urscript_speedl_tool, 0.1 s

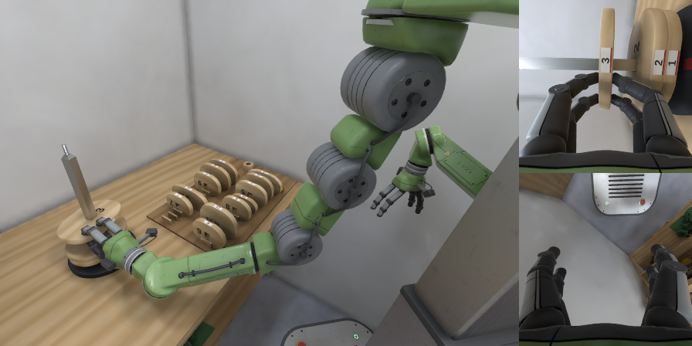R 510 506 640, 0 100 0, -98 0 -19, 126, tips 18 -74 147, 18 74 147, -18 74 147, -18 -74 147. L -392 502 455, -87 2 50, 2 100 -1, 11, tips 18 13 146, 18 -14 146, -18 -14 146, -18 13 146. Base. Camera 637, 4 53 85, 100 -8 0

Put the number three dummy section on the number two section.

speedl(in_tool([0.000, 0.000, 0.000, 0.00, 0.00, 0.00]), a=5) # right
rq_move(0) # right
set_thumb([0.000, 0.000, 0.000]) # right
set_index([0.000, 0.000, 0.000]) # right
set_middle([0.000, 0.000, 0.000]) # right
set_ring([0.000, 0.000, 0.000]) # right
speedl(in_tool([0.001, 0.017, 0.002, 0.00, 0.00, 0.00]), a=5) # left
rq_move(254) # left
set_thumb([0.000, 0.000, 0.000]) # left
set_index([0.000, 0.000, 0.000]) # left
set_middle([0.000, 0.000, 0.000]) # left
set_ring([0.000, 0.000, 0.000]) # left
set_base([0.000, 0.000, 0.00])
